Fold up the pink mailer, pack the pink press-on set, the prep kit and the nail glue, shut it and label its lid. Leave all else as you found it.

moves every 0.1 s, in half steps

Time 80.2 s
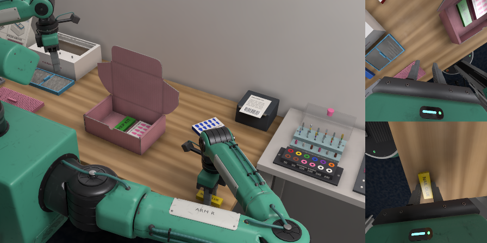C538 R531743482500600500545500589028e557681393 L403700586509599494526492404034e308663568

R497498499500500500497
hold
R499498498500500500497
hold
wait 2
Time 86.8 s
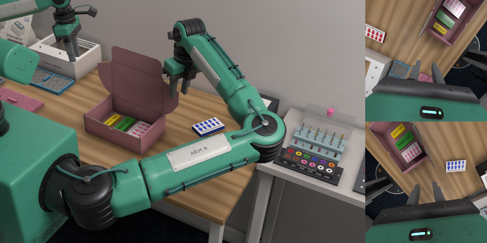C538 R505692541488599508580505560034e553663457 L418692588513599493486494401030e322660573

R502476560507436496500 L599476512508558494500
R488488560506450495500 L581490512507544496500
R484496551503466494500 L561498509506532499500
R487498527503484496500 L531498504506516499500
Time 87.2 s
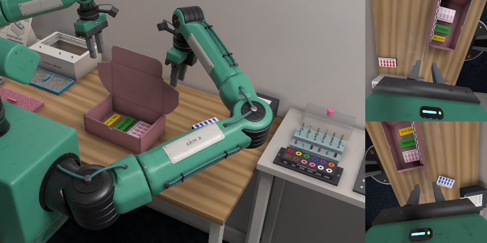C538 R503690555488599507550500586034e547662469 L438689591512599493450500413030e341658576

hold
R498498496 L498496496502500499500
hold
hold
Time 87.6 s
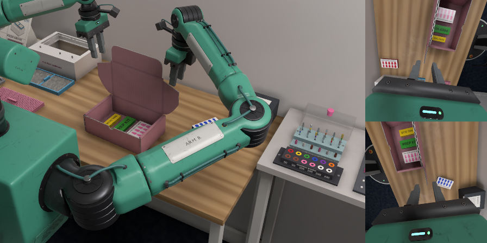C538 R503690555488599508550499587034e547662469 L438689591513599494450501413030e342658576

hold
hold
R499498498
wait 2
R496524500500500500496 L503524496
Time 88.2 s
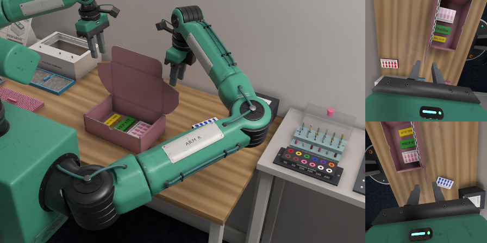C538 R503690555488599508550499587034e547662469 L438690591513599494450501413030e342658576

R494550501 L504548495e502518504
R493556504e502522504 L506556495
R494544501 L505544493
R495524498 L502526495
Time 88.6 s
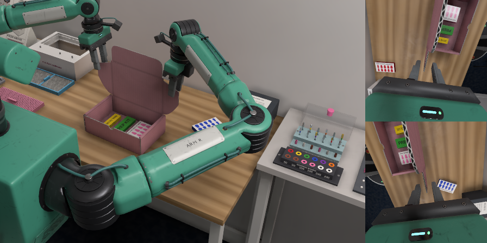C538 R502702556488599507550500587030e548667469 L439701590513599494450501413030e342662577

hold
hold
hold
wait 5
R498498496500502500470 L498498496500498500470
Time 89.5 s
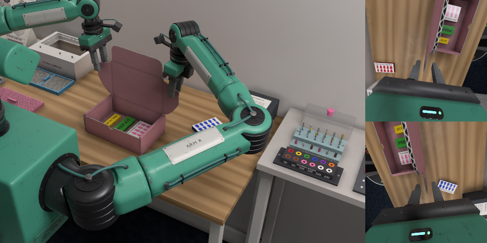C538 R502702556488599508550499586030e548667469 L439701590513599494450501413030e342663577

R498498496500506500500 L498498496500494500500
R497498495500510500500 L497498495500488500500
R495498494500516500500 L496498493500484500500
R494498492500524500500 L495498491500478500500
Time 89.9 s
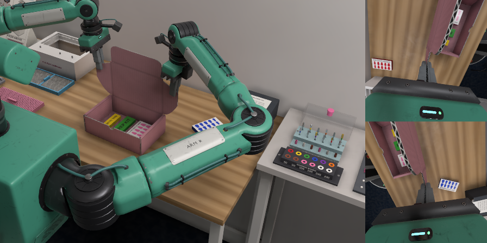C538 R501702555489599508557499582002e548667469 L439701589513599495457501410002e341663577

R493498490500530500500 L494498489500472500500
R492498488500532500500 L495498487498466501500
R490498489498534501500 L497498486498464501500
R490498489498536501500 L497498486500464500500
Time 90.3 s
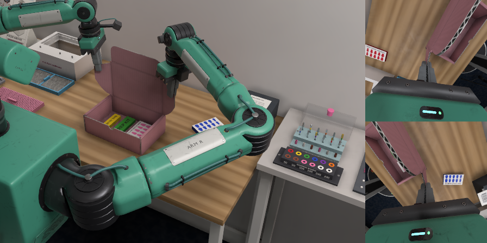C538 R499702553491599511577500564002e549667467 L438701587514599498484500401002e339662576

R488498490500538500500e497490499 L497498486500464500500e497490499
R488498490499538498500 L499498485500464500500e501486497
R487498493499538498500 L499498485500462500500
R487498493500536500500 L502498486500462500500
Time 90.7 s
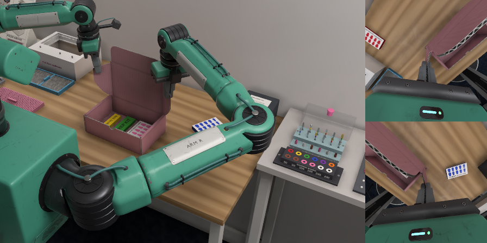C538 R497701551494599513592500540002e549665467 L438701584514599502512500401002e338660576

R487498493500536500500 L502498486500464500500
R486498494500536500500 L502498486500464500500
R487498496500536500500 L503498485500464500500
R487498496500538500500 L504498487500464500500
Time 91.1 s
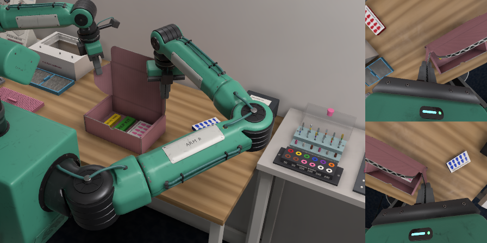C538 R494701551498599514599500517002e548663468 L439701581514599505535500406002e339658576

R487498496498538501500e490486512 L504498487500464500500
R486498498497536499500 L504498487498464501500e512486498
R486498498499536498500 L506498486500462500500
R486500498500536500500 L507498487500462500500
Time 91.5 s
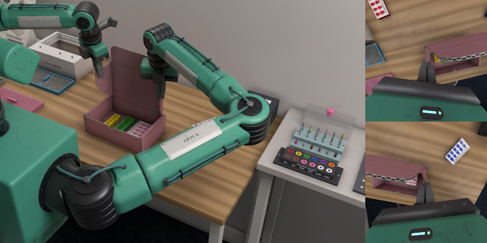C538 R491701551502599514599500485002e546660470 L440701578511599509563500422002e341656575

R487500500500536500500 L508498489500464500500
R488498502500536500500 L508498489500464500500
R488500502500536500500 L508498489500464500500
R487500500504536498500 L507500487504466498500
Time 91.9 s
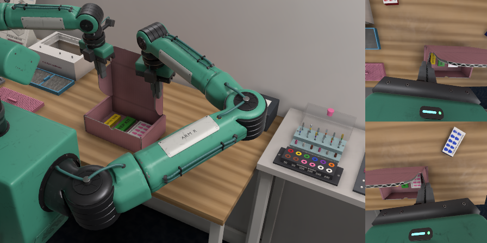C538 R488702551505599513591500459002e544659473 L442701576509599512581500442002e344654575

R487502496509532495500 L505502484508470494500
R484508486518522491500 L498506479517478489500e489490497
R482514478527512486500 L491512473526486484500e478490496
R483518473531506482500 L485516472531494482500e474498498
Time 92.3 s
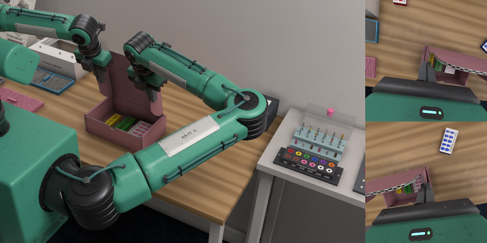C538 R485704548516595528584501446002e544658472 L442703572516595529589499454002e342651574

R486520473531502482500 L484518474531498482500e475504499
R487522475529500483500 L485520476529502483500e479506499
R490524476528498481500 L486524478530504484500
R491524478527494479500 L485524481531504486500
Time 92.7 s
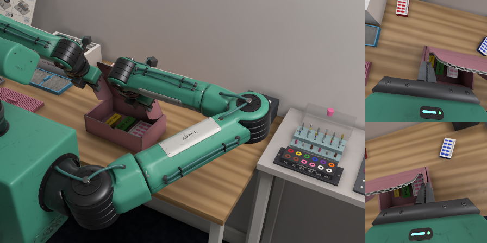C538 R482708544527584547585502447002e546659469 L439708568527584547588499453002e338652574

R493522481524494481500e501504502 L486522482528506488500
R495516487518498486500 L491516487520504490500
R496508493510500493500 L495508491511502494500
R498504496503500496500
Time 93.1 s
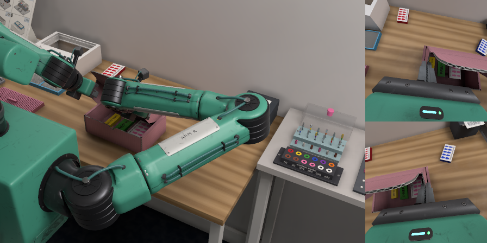C538 R481712541533573559587501450002e546659470 L437711565534573559587500450002e337655575

hold
L498500496499500498500
hold
hold
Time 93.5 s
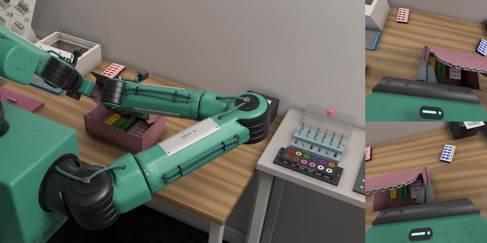C538 R481712541533573559587500451002e546660470 L437711565534573559587500450002e337655575

L499498498500500500540
L499498498500500500540
L499498498499500498540
L499498498499500498540
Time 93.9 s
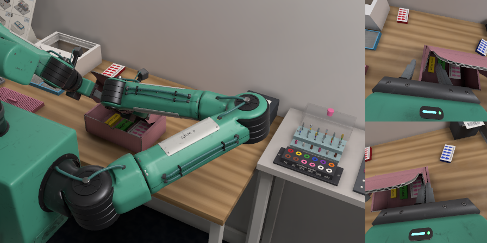C538 R481712541534573559587500451002e546660470 L437711565534573559587500450054e337655575

L499498498500500500536
hold
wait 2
L498496496
L492480484
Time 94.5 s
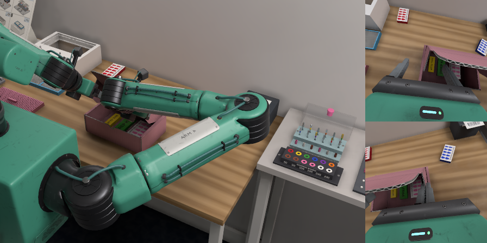C538 R481712541534573559587500451002e546659470 L437711565534573559587500450090e337655575

L481462472e489474492
L468456474496502500500e466472486
L456460485488502499500
L438472514478504500500
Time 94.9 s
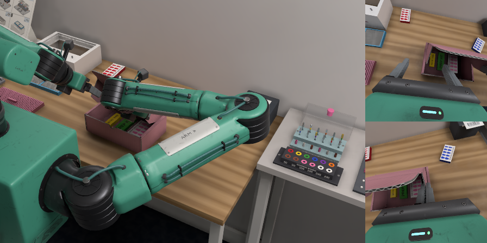C538 R481712541534573559587500450002e546659470 L432704560535574557586498449090e329650572

L429488541470506500500
L444498554467506501500
L470506551464506505500
R503502496504500500500 L500510547466504509500
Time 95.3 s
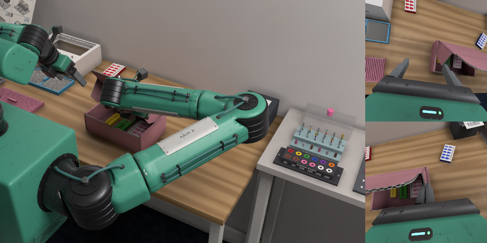C538 R481712541534573559587499450002e546659470 L419702571536587534584486447090e308658567

R502504495506500499500 L516514544466504509500
R500504496507500496500 L524516542466504509500e538504516
R498504496505500497500 L522514543467504510500
R498502496504500498500 L522514543467504510500
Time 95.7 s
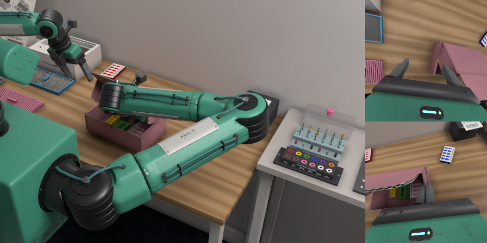C538 R481713541536570562587500450002e546660471 L423706581529595509583479449090e314659570

L524514542466504509500
L527512538466504509500
L532514531466506509500
L548516506468506508500
